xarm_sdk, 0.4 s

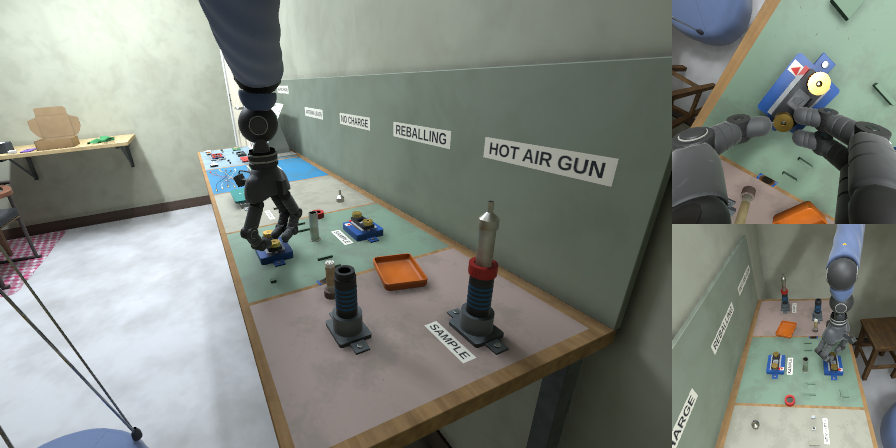R 674 -160 42, 0 1 -100, 87 49 0, 25, tips 0 -26 159, 15 20 161, -15 22 161. Base. Camera 465 -853 383, 43 81 -39, 87 -49 -6
arm.set_servo_cartesian([674.3, -159.8, 42.5, 179.9, -0.5, 119.2])
arm.set_gripper_position(138)
arm.move_thumb(0.0, -26.2, 158.8)
arm.move_index(15.2, 20.5, 160.7)
arm.move_middle(-15.2, 21.7, 160.8)
base.move(0.0, 0.0, 0.0)

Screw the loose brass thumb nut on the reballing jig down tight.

arm.set_servo_cartesian([674.1, -159.7, 43.0, 179.8, -0.4, 163.8])
arm.set_gripper_position(139)
arm.move_thumb(0.0, -24.3, 158.8)
arm.move_index(15.2, 23.6, 160.3)
arm.move_middle(-15.2, 22.5, 160.1)
